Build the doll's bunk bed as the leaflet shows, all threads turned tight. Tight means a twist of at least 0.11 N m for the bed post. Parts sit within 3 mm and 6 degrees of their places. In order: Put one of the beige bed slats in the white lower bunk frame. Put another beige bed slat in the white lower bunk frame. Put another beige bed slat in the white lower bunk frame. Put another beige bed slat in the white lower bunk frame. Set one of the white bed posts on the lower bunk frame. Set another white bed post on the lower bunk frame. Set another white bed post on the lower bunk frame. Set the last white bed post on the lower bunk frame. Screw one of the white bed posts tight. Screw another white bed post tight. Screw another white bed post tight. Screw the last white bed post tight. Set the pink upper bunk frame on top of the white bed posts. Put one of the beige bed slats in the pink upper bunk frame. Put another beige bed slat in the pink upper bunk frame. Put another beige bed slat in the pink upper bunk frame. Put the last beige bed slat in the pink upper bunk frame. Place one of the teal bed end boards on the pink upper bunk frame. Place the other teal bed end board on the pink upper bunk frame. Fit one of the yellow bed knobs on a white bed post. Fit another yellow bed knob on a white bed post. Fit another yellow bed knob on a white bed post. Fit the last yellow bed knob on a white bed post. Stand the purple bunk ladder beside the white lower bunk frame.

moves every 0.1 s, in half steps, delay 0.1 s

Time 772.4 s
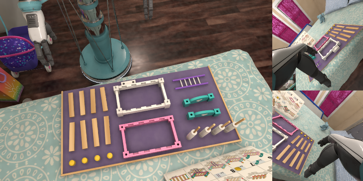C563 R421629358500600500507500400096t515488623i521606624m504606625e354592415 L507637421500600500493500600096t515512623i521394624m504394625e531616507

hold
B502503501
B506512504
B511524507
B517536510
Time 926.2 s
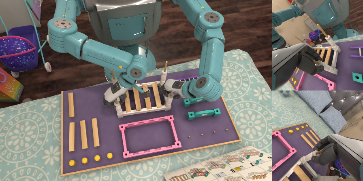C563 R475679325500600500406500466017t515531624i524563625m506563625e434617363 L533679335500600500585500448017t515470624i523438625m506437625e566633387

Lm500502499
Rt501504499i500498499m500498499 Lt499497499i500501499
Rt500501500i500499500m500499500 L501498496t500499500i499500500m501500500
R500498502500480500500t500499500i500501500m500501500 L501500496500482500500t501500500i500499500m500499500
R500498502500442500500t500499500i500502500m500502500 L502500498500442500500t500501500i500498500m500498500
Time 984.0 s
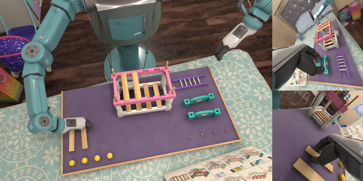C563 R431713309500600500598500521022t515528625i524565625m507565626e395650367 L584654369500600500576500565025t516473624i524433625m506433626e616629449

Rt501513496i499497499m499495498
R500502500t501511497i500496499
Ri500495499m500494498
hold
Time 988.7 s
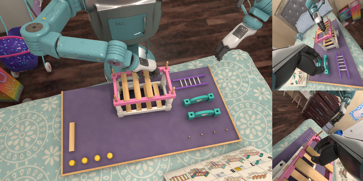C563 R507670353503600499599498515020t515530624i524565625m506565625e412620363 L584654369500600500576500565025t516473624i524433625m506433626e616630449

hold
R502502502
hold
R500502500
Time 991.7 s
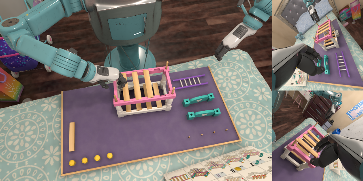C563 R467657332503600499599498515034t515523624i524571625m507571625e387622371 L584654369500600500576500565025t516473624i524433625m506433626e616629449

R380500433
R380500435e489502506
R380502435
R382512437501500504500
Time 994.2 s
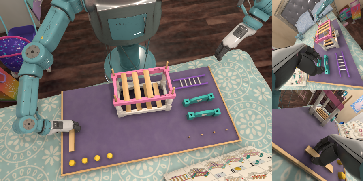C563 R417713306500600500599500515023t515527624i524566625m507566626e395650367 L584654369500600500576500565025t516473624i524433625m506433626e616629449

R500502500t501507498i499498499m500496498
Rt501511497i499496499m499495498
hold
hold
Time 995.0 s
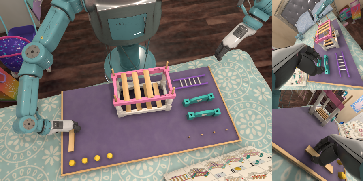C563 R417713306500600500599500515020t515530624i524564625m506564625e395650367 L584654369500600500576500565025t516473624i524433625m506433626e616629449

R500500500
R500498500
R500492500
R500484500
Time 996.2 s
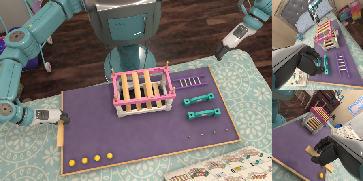C563 R417673306500600500599500515020t515530624i524564625m506564625e389630368 L584654369500600500576500565025t516473624i524433625m506433626e616630449

R532382516
R560400527
R585436541
R601472550e478486514
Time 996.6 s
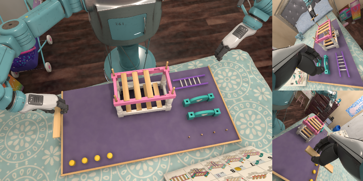C563 R429652312500600500599500515020t515530624i524564625m506564625e389622370 L584654369500600500576500565025t516473624i524433625m506433626e616630449

R610492555e486490511
R619498557e499494504
R621502559500502498500e513492493
R621504559e521490492
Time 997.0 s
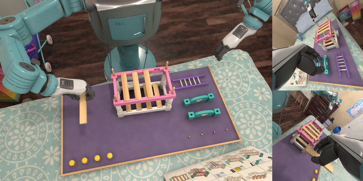C563 R454651323499600500599501514020t515530624i524564625m506564625e388619371 L584654369500600500576500565025t516473624i524433625m506433626e616629449

R623502558e536490485
R623500560e548484483
R623500560e554484484
R621502559e564480484
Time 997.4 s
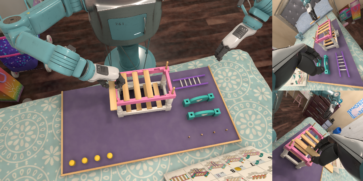C563 R480651336499600500599501514020t515530624i524564625m506564625e398616367 L584654369500600500576500565025t516473624i524433625m506433626e616629449

R621502557e574482484
R621502557e579480489
R619508559e584484492
R612520556e585488496
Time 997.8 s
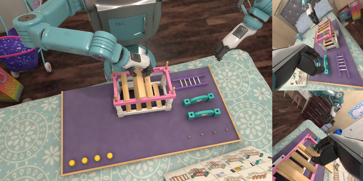C563 R505652348499600500599501514020t515530624i524564625m506564625e415611365 L584654369500600500576500565025t516473624i524433625m506433626e616629449

R589550542
R560572525
R529570513
R509554504
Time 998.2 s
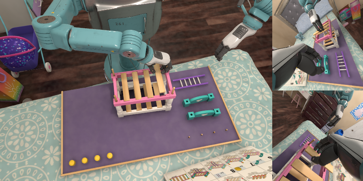C563 R519664355500600500599500514020t515530624i524564625m506564625e426615363 L584654369500600500576500565025t516473624i524433625m506433626e616630449

R500528502
hold
hold
R500504498500500502500
R502508498501500504500
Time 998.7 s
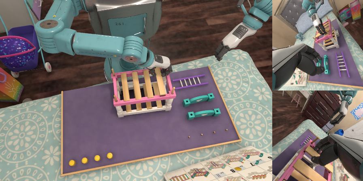C563 R520668355500600500599500514020t515530624i524564625m506564625e426617363 L584654369500600500576500565025t516473624i524433625m506433626e616630449

R502510498
R500510500m500496499
hold
hold
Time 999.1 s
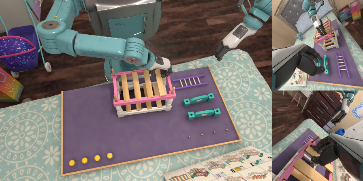C563 R520670355498600500599502514020t515530624i524564625m506564625e427618362 L584654369500600500576500565025t516473624i524433625m506433626e616630449

hold
R500504500
R500506500
R500506500
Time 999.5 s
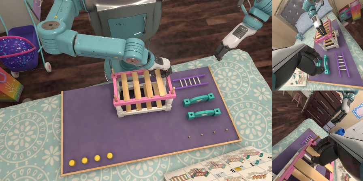C563 R520670355498600500599502514020t515530624i524564625m507565625e427618362 L584654369500600500576500565025t516473624i524433625m506433626e616630449

R500504500t501508498i499496499m500496499
Rt500503500i500499500m500499500
Rt500499500i500501500m500501500
Rt500499500i500501500m500501500
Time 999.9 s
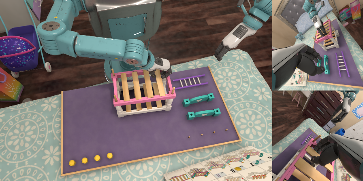C563 R520671355498600500599502514021t515529624i524565625m507565626e427618362 L584654369500600500576500565025t516473624i524433625m506433626e616630449

Rt500498500i500502500m500502500
Rt500498500i500503500m500503500
Rt500496500i500504500m500504500
hold
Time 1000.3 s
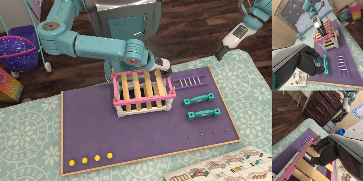C563 R520671355498600500599502514027t514526624i524568625m507568626e427618362 L584654369500600500576500565025t516473624i524433625m506433626e616630449

hold
R498476498e499482504 L496514491500488500500t500501500i500499500m500499500
R489450498500502500500t501499500 L490532478500474500500
R461434497500506500500 L481552465500458500500
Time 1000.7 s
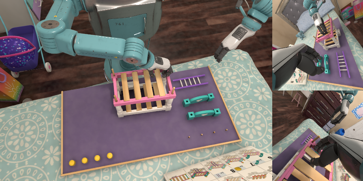C563 R519666355498600500599502513031t515524624i524570625m507570626e426615363 L583657367500600500569500572026t515474624i524432625m506432626e616630449

R426436494500512500500 L477568453500446500500e501504494
R392458490500518500500e393474518 L472576446500438500500
R373480487500520500500e379484527 L471580444500434500500
R365492487502520500500e374498534 L471582444498434500500
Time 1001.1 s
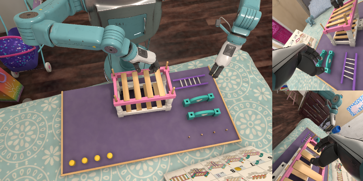C563 R498656353499600499600501502032t515523624i524570625m507570626e405610367 L578673356500600501532499595027t515474624i524432625m506432626e615631444

R363498485502522500500e374510544 L473582444498434500500
R361498485500522502500e376520554 L473578444498436498500
R359498486500522502500e387524562 L474574450498440498500
R361496487502522500500e395528571 L481566465498458500500
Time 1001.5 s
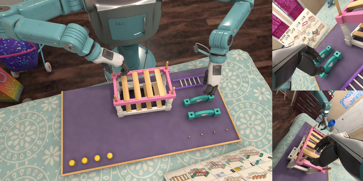C563 R468656350499600500599500486032t515523624i524570625m507570626e379613379 L573689345500600501487499599027t515474624i524432625m506432626e611633429

R361496487502522500500e408532574 L490554481498476500500
R361496487500522502500 L497532493
R361496485500522502500
R363496487500522502500
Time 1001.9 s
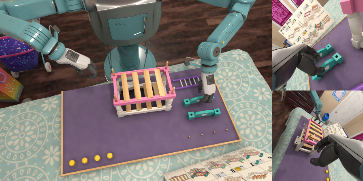C563 R439654348500600500595500470032t515523624i524570625m507570626e360622396 L571697343500600500476500597027t515474624i524432625m506432626e609635425

R371496488500520502500
R400498490500516502500
R433500492502510502500
R464500494
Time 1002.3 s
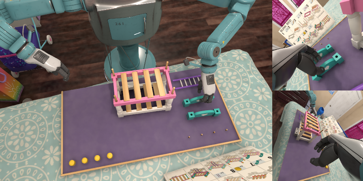C563 R418654346500600500591500459032t515523624i524570625m507570626e353629407 L571697343500600500476500597027t515474624i524432625m506432626e609635425

R487500498500502502500
hold
hold
L500512500
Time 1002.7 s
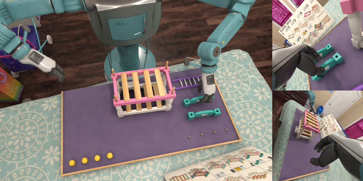C563 R416654346500600500591500458032t515523624i524570625m507570626e353629407 L571697343500600500476500597027t515474624i524432625m506432626e609635425

L500526500
L500532500
L500532500t500497500i500503500m500503500
L500532500t500491500i500508500m500509500
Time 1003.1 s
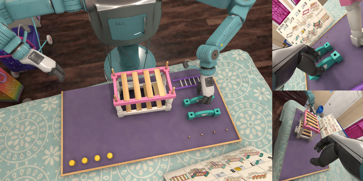C563 R416654346500600500591500458032t515523624i524570625m507570626e353629407 L571703343500600500476500597026t515474624i524432625m506432626e609638424

L500528500t500495500i500505500m500503500
L500518500t500494498i499503499m500503498
Lt500499500i500502500m500503500
Lt499497500i500504500m500505500
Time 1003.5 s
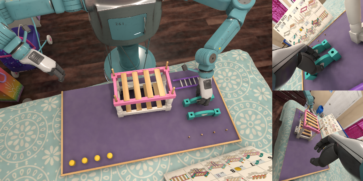C563 R416654346500600500591500458032t515523624i524570625m507570626e353629407 L571707343500600500476500597014t516467624i524438625m506438625e608640424

Lt499499501
Lt500496500i500505500m500505500
Lt500501500i500505500m500501500
Lt500496499i500501499m500502499
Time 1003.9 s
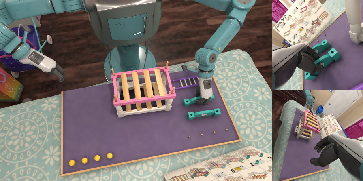C563 R416654346500600500591500458032t515523624i524570625m507570626e353629407 L571707343500600500477500597009t515467625i524442626m507442626e608640424

Lt501489496i499504498m499505497
Lt502481494i498506497m499507496
Lt502481493i498508497m499508496
hold
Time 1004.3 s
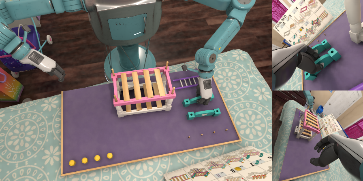C563 R416654346500600500591501458032t515523624i524570625m507570626e353629407 L571707343500600500476500597007t515464624i524442625m506443625e608640424

Lt502483494
hold
hold
L500474500
L500444500
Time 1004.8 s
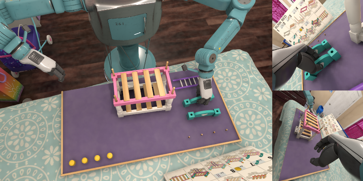C563 R416654346500600500591501458032t515523624i524570625m507570626e353629407 L571705343500600500477500597007t515464624i524442625m506443625e609639424

L500406500
L500380500
L500364500
L500360500e496446503
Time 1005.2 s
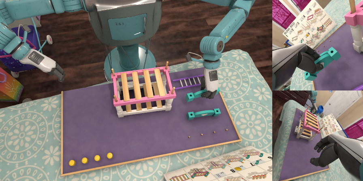C563 R416654346500600500591500458032t515523624i524570625m507570626e353629407 L571681343500600500476500597007t515464624i524442625m506443625e609631426

L500362500e491442498
L492368500502504498500
L465400498502516498500
L433432498500532500500
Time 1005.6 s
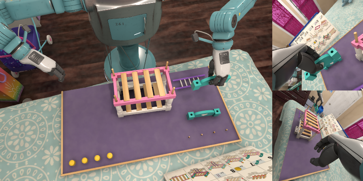C563 R416654346500600500591501458032t515523624i524570625m507570626e353629407 L568655343500600500482500598007t515464624i524442625m506443625e607621424

L398464497500550500500t501484494
L373482495500562500500e469488453
R500500498 L363492495500566500500e464488450
L363494497500568502500e454492441
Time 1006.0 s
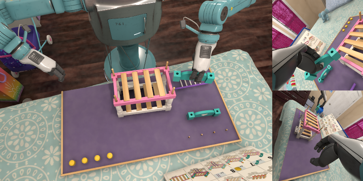C563 R416654346500600500591501458032t515523624i524570625m507570626e353629407 L543649342501600500523500597007t515464624i524442625m506443625e600617415

R500500500 L361494498500568502500e445496435
L361492496500568502500e436500433
L361492496500568500500e424504429
L363492497500566500500e414508431
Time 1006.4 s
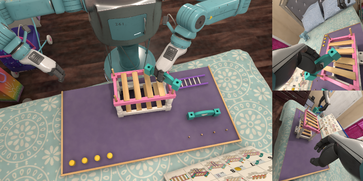C563 R416654346500600500591501458032t515523624i524570625m507570626e353629407 L514647342501600500568499574007t515464624i524442625m506443625e586617401

L363494497500566502500e402506435
L363492495498566502500
L371492498498564502500
L387496497500556500500
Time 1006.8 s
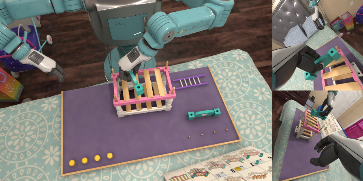C563 R416654346499600500591501458032t515523624i524570625m507570626e353629407 L485646341500600500594500533007t515464624i524442625m506443625e563619388

L422508498500538500500
L455516500498522500500
L484514499
hold
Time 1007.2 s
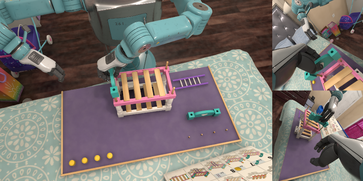C563 R416654346499600500591501458032t515523624i524570625m507570626e353629407 L473648341500600500599500514007t515464624i524442625m506443625e550621384

hold
hold
L500502500500502502500
L500506500501504506500
L502508500501504506500
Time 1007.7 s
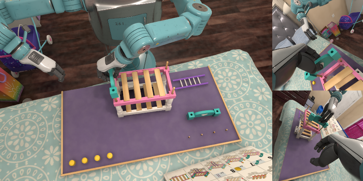C563 R416654346500600500591500458032t515523624i524570625m507570626e353629407 L473649341499600500599501513007t515464624i524442625m506443625e550622384

L502510500501502504500
L500510500
L500510500
L500508500t500484495i498509497
